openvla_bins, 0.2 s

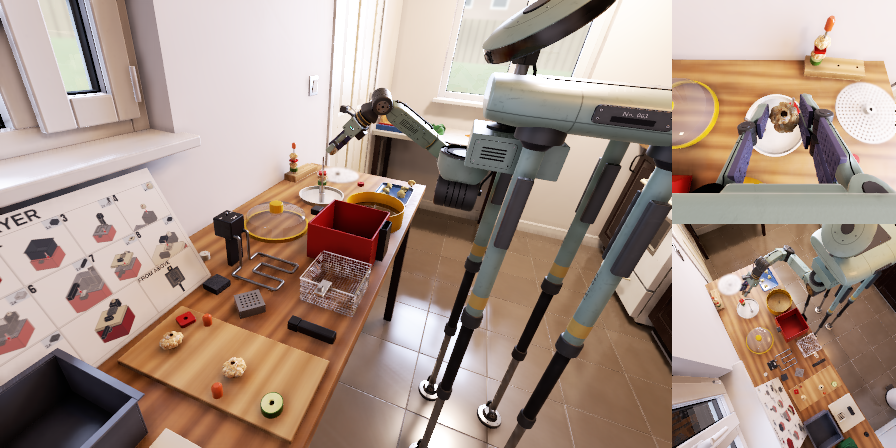R -11 -290 1231, -67 49 56, 38 -42 82, 38. Base. Camera 546, 7 -87 -48

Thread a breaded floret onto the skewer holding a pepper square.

129 127 138 128 128 128 80 128 128 128
